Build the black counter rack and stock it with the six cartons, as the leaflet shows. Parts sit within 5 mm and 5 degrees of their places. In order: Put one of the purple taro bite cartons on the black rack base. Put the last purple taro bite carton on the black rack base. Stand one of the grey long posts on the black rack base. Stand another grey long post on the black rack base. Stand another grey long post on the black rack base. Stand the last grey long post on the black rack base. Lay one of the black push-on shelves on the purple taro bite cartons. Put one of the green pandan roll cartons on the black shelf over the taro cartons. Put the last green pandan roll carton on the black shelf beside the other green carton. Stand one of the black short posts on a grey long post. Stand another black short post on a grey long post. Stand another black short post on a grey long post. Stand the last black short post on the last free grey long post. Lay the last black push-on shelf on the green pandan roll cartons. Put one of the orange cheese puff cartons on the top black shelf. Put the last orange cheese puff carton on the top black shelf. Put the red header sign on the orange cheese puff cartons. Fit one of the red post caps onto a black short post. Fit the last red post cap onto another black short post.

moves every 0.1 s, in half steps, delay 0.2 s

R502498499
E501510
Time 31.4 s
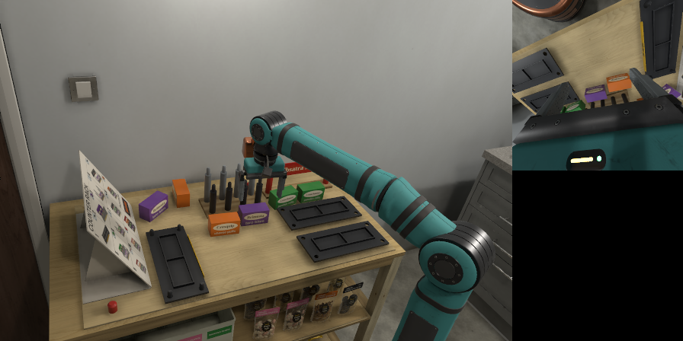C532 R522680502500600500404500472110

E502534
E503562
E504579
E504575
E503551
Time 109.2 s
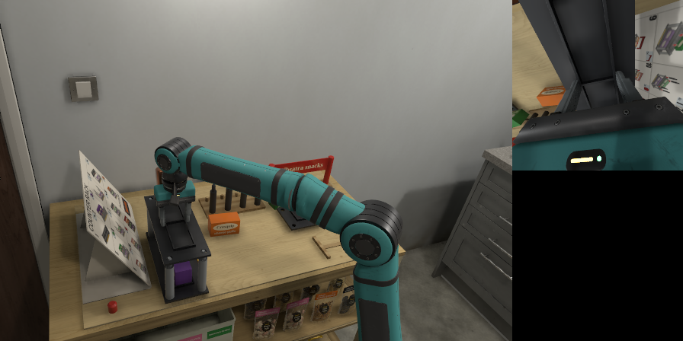C532 R459702490500600500408500461063

R503510499
R503510499
R503510499
R503510497
R503508497
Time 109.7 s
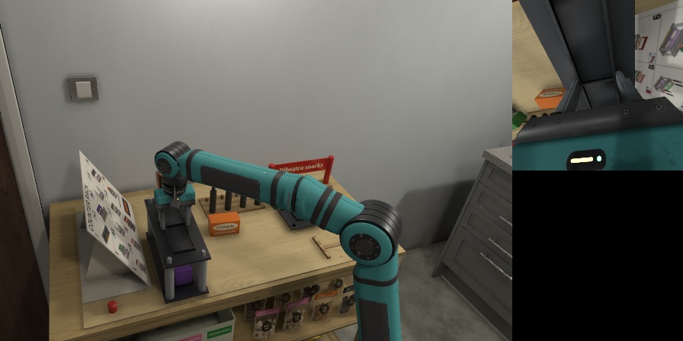C532 R459705490500600500408500461063

hold
R503500499500500500500
hold
hold
R503500499500500500514
R503498499
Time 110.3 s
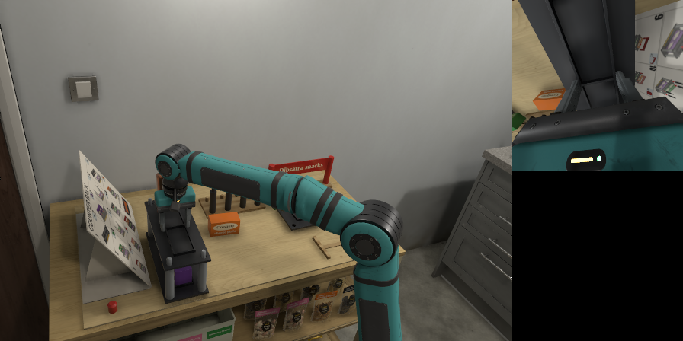C532 R459707490500600500408500460063

R503490499
R503464499
R506440502500502500500
R522430516500508500500
R543434536500516500500
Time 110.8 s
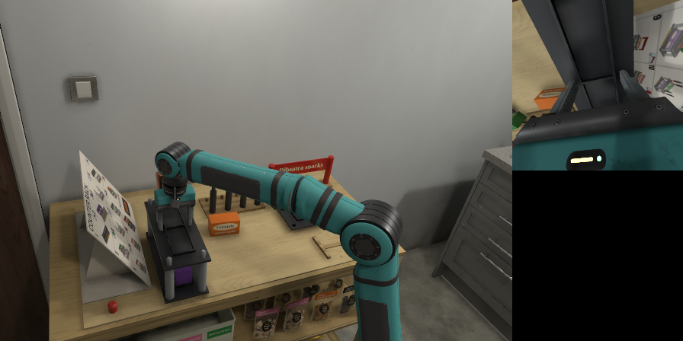C532 R460703491500600500408500461077

R571462559500524500500
R589492575500532500500
R599516582500536500500
R603524585500538500500
R603526589500538500500
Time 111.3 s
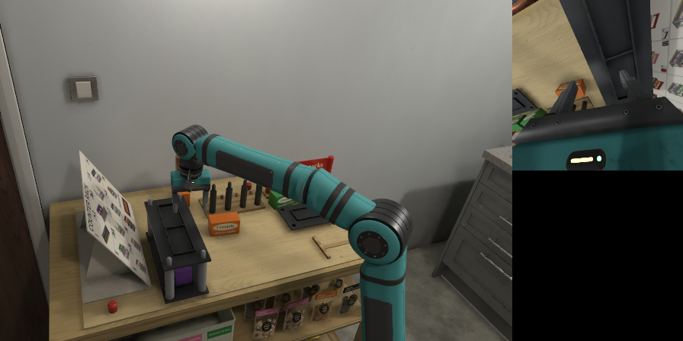C532 R474696503500600500402500478077

R603524588502538500500
R603524587502536500500
R602524587502536498500
R603524587500536498500
R604524588500538498500
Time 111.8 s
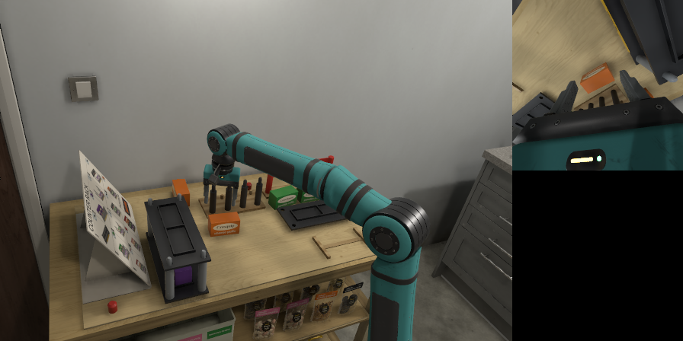C532 R493702520499600500400499503077

R603524588502538500500
R603524589502538500500
R603524588502538500500
R604524588502538499497
R602524588502538499500
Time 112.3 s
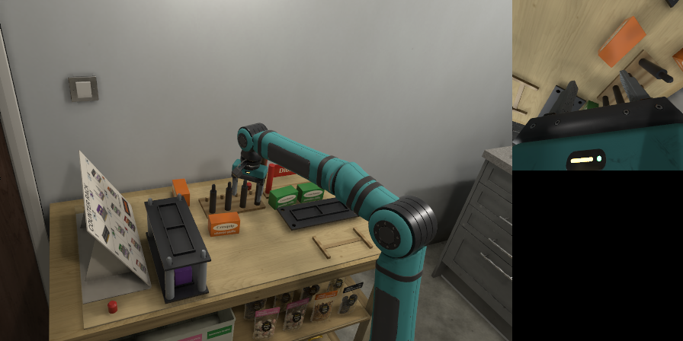C532 R517708542499600499406499534077

R604524588501536497500
R602526587501536497500
R602526589502538499500
R603524588500538500500
R604524588500538500500
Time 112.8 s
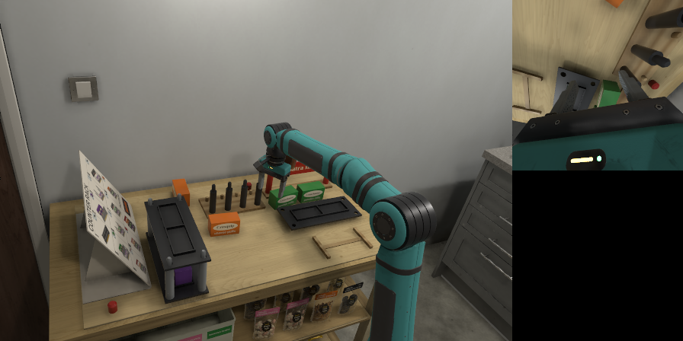C532 R537714559500600500418500557074

R603524586502538499500
R603526587501538499500
R602524587501536499500
R601526588501536498500
R594522581501534498500
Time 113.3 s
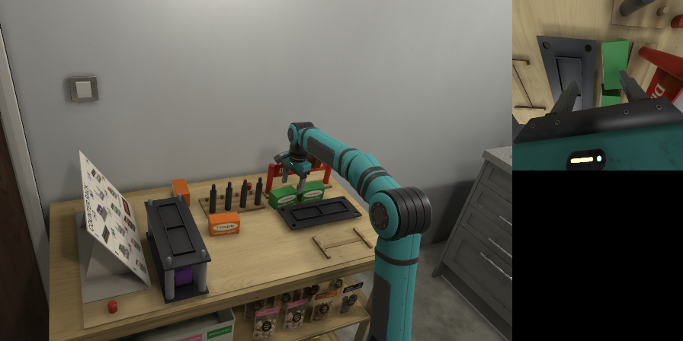C532 R559720578499600500437500578074

R584520572501532498500
R566514556500526500500
R548510542500518500500
R531506527501512498500
R519504515
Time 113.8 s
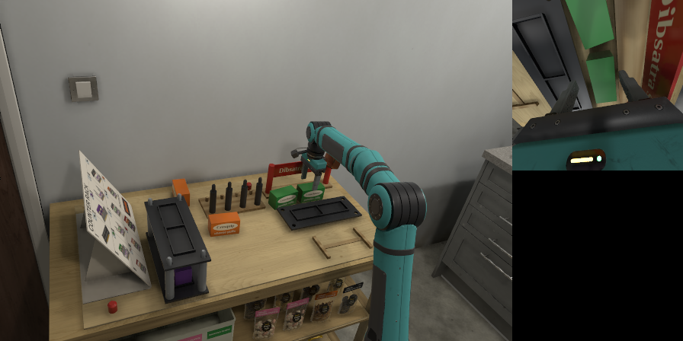C532 R577724594499600500457500590074

hold
hold
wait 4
R499498497
R497498497
hold
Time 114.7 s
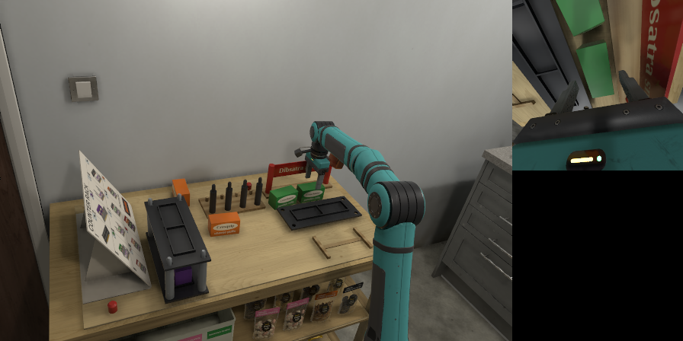C532 R580725597500600500461500592074

hold
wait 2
R501502498
R501506498
R499510497
R499512497
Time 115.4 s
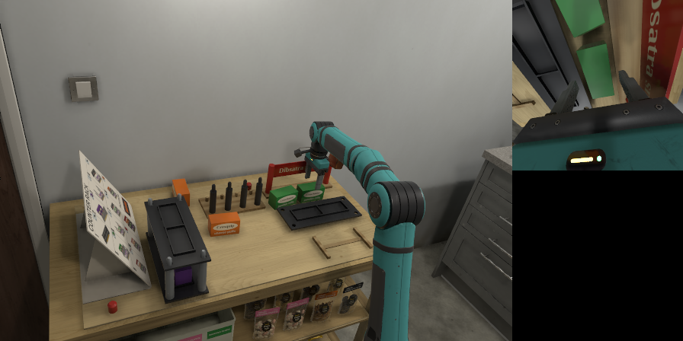C532 R580726597500600500461500592074

R499512497
R499512497
R499512497
R498512499
R498512499
